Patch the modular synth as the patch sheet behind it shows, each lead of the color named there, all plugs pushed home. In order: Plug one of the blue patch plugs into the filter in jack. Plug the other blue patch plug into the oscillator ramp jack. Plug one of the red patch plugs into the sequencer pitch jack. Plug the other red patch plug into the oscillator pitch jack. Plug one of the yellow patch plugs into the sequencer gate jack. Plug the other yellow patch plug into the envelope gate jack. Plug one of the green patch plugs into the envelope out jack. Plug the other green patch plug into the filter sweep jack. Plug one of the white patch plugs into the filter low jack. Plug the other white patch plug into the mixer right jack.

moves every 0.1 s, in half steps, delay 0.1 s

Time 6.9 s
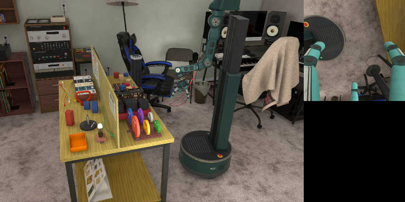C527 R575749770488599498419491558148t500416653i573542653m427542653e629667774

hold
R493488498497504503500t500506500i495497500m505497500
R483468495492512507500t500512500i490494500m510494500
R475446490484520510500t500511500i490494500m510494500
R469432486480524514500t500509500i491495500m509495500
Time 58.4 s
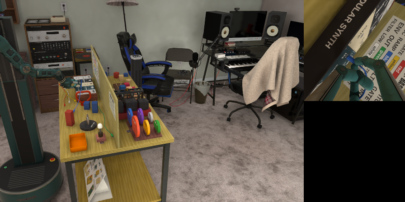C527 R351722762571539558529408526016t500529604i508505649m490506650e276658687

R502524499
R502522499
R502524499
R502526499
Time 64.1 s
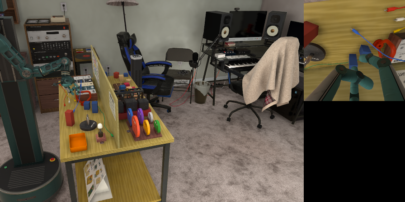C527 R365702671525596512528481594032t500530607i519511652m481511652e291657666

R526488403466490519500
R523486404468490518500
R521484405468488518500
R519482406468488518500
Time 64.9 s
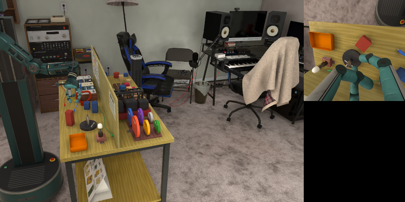C527 R373697632500596471512528595032t500530607i519511652m481511652e308645661

R504496471
R502498489496498501500
hold
hold
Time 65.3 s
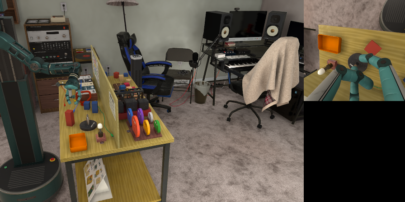C527 R374696626496594466509534594032t500530607i519511652m481511652e312642659

B499500500
B492500501
B479500502
B464500504
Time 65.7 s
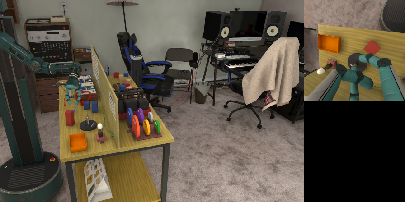C527 R373696628497594466509534594032t500529607i519511652m481511652e311642660

B451500506
B442500507
B437499508
B438499508
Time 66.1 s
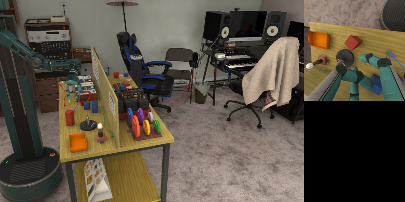C527 R368696650497594466508534594032t500530607i519511652m481511652e306642679

B442500506
B451500503
B462500504
B476500504
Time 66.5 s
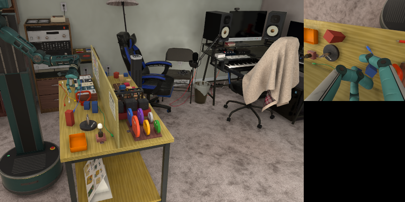C527 R362696675498594466506534594032t500529607i519511652m481511652e299642703

hold
hold
hold
hold
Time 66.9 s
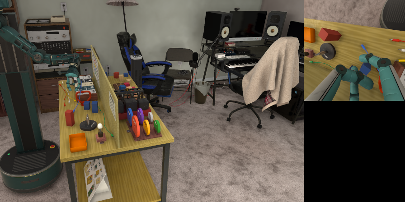C527 R361696679498594466506534594032t500530606i519511652m481511652e297642709

R499498503
hold
hold
hold
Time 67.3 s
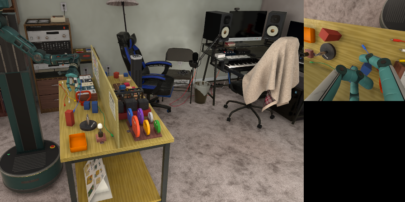C527 R361696679498594466506534594032t500529607i519511652m481511652e297642709

hold
hold
hold
R499504503
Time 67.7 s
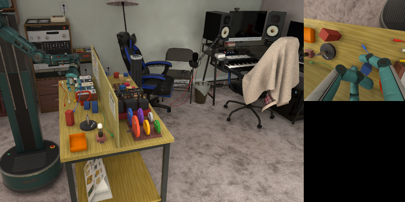C527 R361696678498594466506534594032t500530607i519511652m481511652e297642709

R499516503e500516500
R500532500e500534500
R499546498e500546500
R501554497e502544499
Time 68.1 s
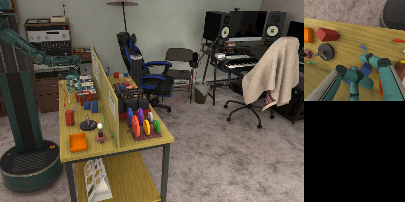C527 R361700679498594466506534594032t500530607i519511652m481511652e297645709

R500554500e502544499
R501546502e500544500
R501544502e500544500
R500542500e500544500
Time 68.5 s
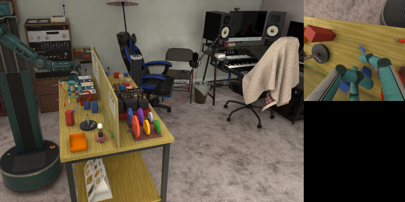C527 R361711679498594466506534594032t500529607i519511652m481511652e298655709

R499544498e500544500
R499542498e500544500
R500542500e500544500
R500538500e498546501
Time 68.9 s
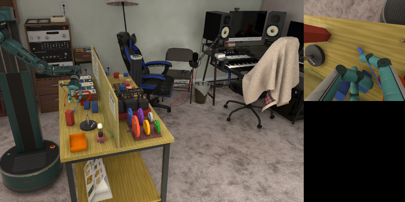C527 R361720678498594466506534594032t500530607i519511652m481511652e298664709

R498532501e498546501
R498520501e498532501
hold
hold
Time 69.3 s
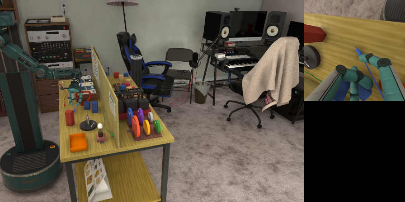C527 R361726679498594466506534594032t500529607i519511652m481511652e297672709

hold
hold
hold
R496520495
R490540491500498500500
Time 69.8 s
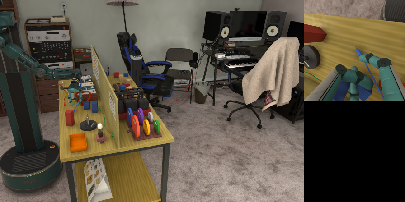C527 R361726679498594466506534594032t500530606i519511652m481511652e297672709

R488548491
R492542495500498500500
R497536497
R497530497
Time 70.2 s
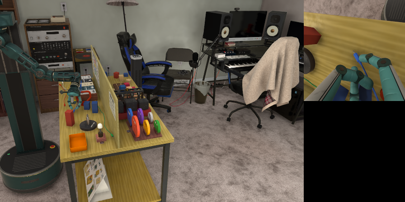C527 R359734677498594466505534594032t500530607i519511652m481511652e296673708

R499518498
hold
hold
hold
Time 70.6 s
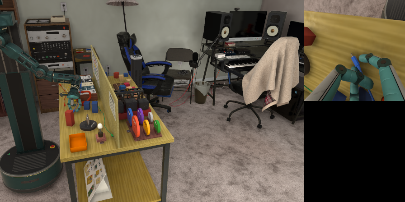C527 R359738677498594466504534594032t500530607i519511652m481511652e297673708

Ri493496501m507496501
Ri486492493m514492493
Ri486492493m514492493
Ri486492492m513492492
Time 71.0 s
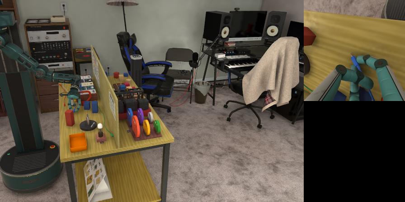C527 R359738677498594466504534594022t500530607i512507651m488507651e297673708

Ri487492492m513492492
hold
Rt500500499
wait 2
Rm513492492
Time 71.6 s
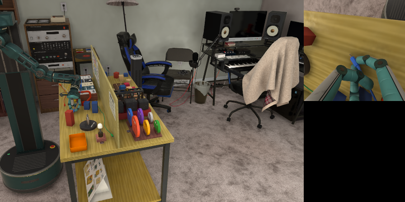C527 R359738677498594466504534594021t500530606i512507650m488507650e297673708

Rt500500501
Ri487492492
Rt500499498
Rt500499497
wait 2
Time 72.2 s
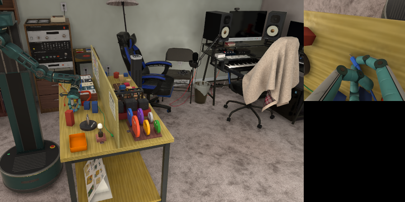C527 R359738677498594466504534594020t500529604i512507650m489507650e297673708

hold
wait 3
R500476500
R499456503501498497500
R490456508506498487500
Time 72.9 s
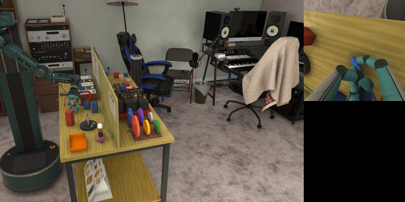C527 R359737677498594466504534594020t500528604i512507650m489507650e296673708

R477470513511496479500
R460472525516496473500
R450466538519496470500
R443460553523498468500
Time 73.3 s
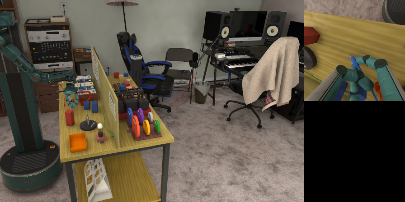C527 R355729680511596473506527596020t500529603i512507650m489507650e284683707

R442458564525498470500
R451458575526500471500
R462460582526500473500
R477464589529502474500
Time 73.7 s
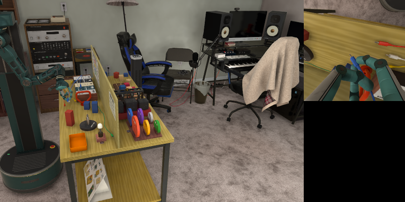C527 R344721693532594489508509599020t500529603i512507650m489507650e266692708

R489468593532502476500
R504472599532504478500
R516476603534504481500
R530480604533506486500
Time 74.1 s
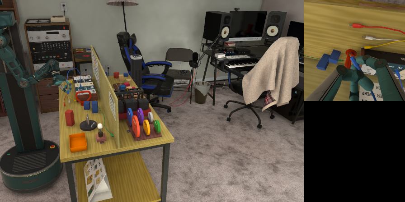C527 R341714712548587507510486599020t500528604i512507650m489507650e260694710

R536484604532506488500
R542488604529506492500
R542492602528506494500
R540494603528508496500
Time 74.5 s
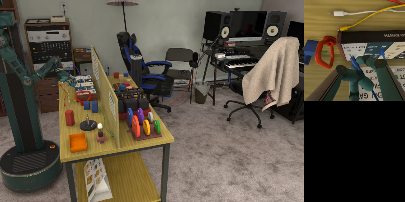C527 R348710734557579523512464593020t500529603i512507650m489507650e265692716

R536498604526508497500
R532500605523508500500
R526502607522508503500
R521502609523510504500
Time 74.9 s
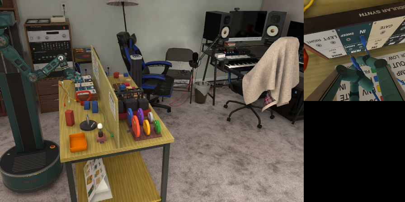C527 R356710756560573534516448584020t500528604i512507650m489507650e272687723

R516504609523510504500
R508508610522510507500
R499514607521510510500
R491520599519512512500
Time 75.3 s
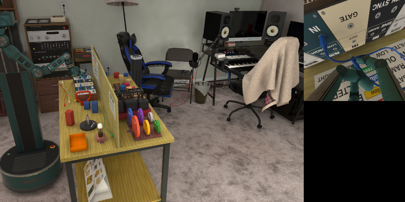C527 R360711779560569540524436573020t500529603i512507650m489507650e278681733

R488524583517512513500
R490530559516510513500
R492532535513510512500
R495522515
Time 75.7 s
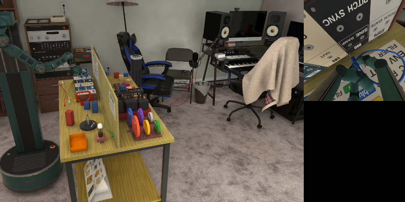C527 R358716797557569544536431563020t500529603i512507650m489507650e281675741

hold
hold
hold
R502506499503500508500
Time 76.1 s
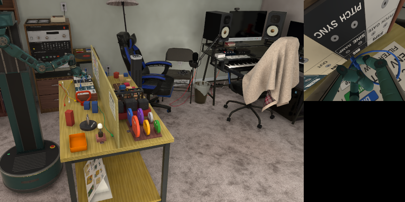C527 R357719799556570544540430559020t500528603i512507650m489507650e281675741

R504512499505500513500
R504512499
R501512497
R498510501
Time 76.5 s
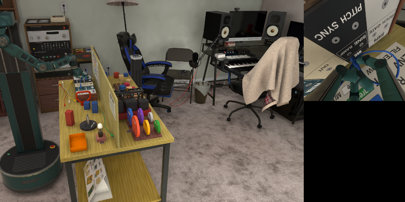C527 R357721799552572546544431558020t500529603i512507650m489507650e283673741

R498510501
hold
hold
hold
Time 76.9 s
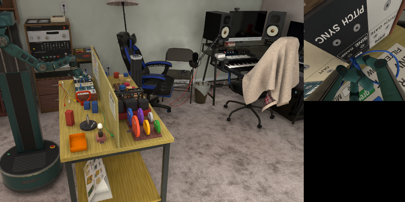C527 R357722799553572546544431558020t500528604i512507650m489507650e283673741

R499512498
R499520498
R499524498
R499526498
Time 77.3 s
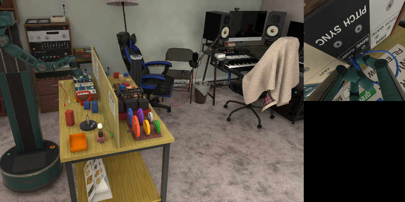C527 R357723799553571546543431558020t500529603i512507650m489507650e283673741

R499530498
R499528498
R496522495
hold
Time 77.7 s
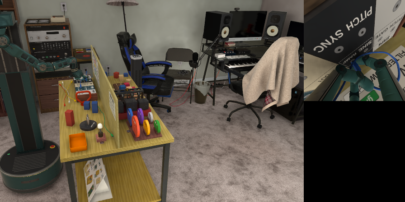C527 R358726800553571547543430557018t500529603i510506649m490506649e283673741

R493516492497500503500
hold
R493514492
R493510492
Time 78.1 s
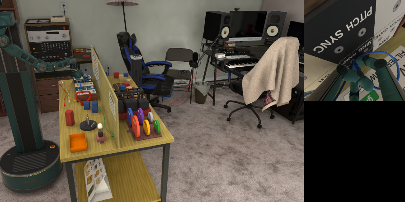C527 R358726800553571547543430557018t500528603i510506649m490506649e284673741

R493506492
R493504494
hold
hold
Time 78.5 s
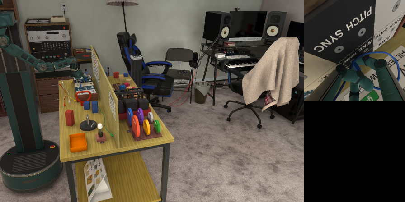C527 R358726800552571546544431558018t500529603i510506649m490506649e284673741

Rt500501502i504502499m496503499
Rt500501503i506504499m494504499
Rt500500502i506504499m494504499
Rt500499499i506504499m494504499
Ri506504499m493504500
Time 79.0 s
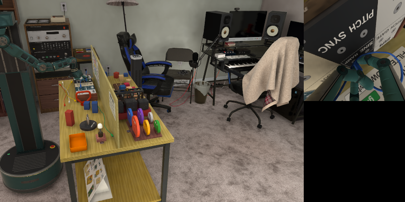C527 R357727799552572546544431558026t500529606i515509648m485509648e283673741

Rt500500498i506503501m497502502
Ri502501503m500500503
Ri497498502m503499502
Rt500500501i496498502m502499502
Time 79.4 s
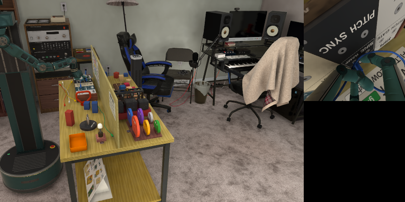C527 R357727799552572546544432558035t500529603i521512649m480512650e283673741

Ri495497502
Rt500500502i494496501
Rt500500502i493496501
Ri496498501
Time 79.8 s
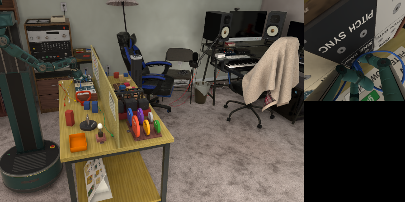C527 R357726799552572546544431558031t500529604i517510652m481511652e283673741

R501498497i499499501
R503490497t500500501i502501501
R504484499i505503499
R503480501i504502499
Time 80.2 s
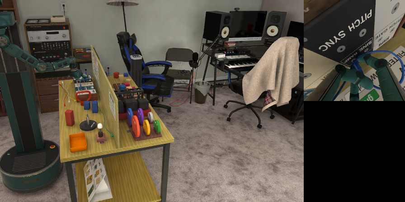C527 R357726799552572546544431558029t500529606i516509653m481511652e283673741

R501478502m500500501
R501478502
hold
hold
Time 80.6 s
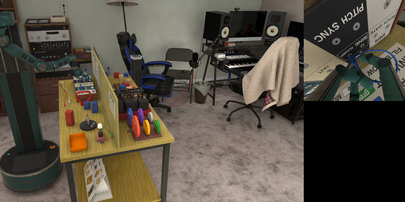C527 R358721799552572546544432558032t500529607i519511652m481511652e284673742

R500500500i499500500
hold
Ri493496501m507496500
Ri486492493m514492493
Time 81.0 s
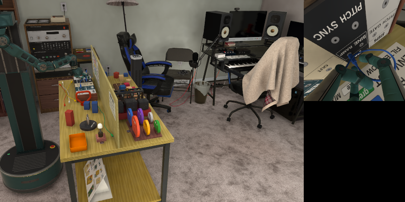C527 R358721799552572546544432558031t500529607i519511652m482511653e284673742

Ri486492493m514492493
Ri487492492m513492492
Ri487493491m513493491
Ri487493491m513493491
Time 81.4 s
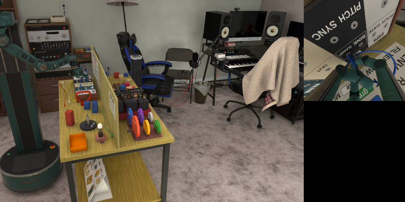C527 R358721799552572546544431558016t500529607i509505649m492504648e284672742

Rt500500498
Rt500500497i489493493
Rt500500498i490493493
hold
